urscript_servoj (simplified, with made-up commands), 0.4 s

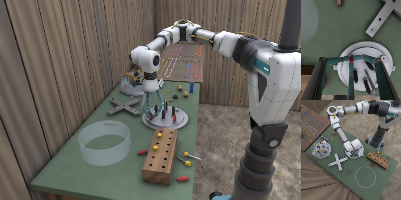R joints 107 57 -111 110 -87 78 5, 469 -218 52, 0 0 -100, -69 -73 0, 13, tips 0 -11 197, 13 8 199, -10 7 199. Torso joints 306. Base. Camera 489 738 625, -2 -89 -45, -100 3 -2
servoj([1.8696, 0.9893, -1.9363, 1.9135, -1.5176, 1.3664, 0.0835])
rq_move(236)
set_thumb([0.000, -0.011, 0.197])
set_index([0.013, 0.008, 0.199])
set_middle([-0.010, 0.007, 0.199])
set_torso([0.306])
set_base([0.000, 0.000, 0.0000])

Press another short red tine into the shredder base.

servoj([1.8769, 0.9924, -1.9314, 1.9158, -1.5112, 1.3750, 0.0823])
rq_move(231)
set_thumb([0.000, -0.012, 0.197])
set_index([0.014, 0.009, 0.199])
set_middle([-0.012, 0.008, 0.199])
set_base([0.000, 0.000, 0.0001])
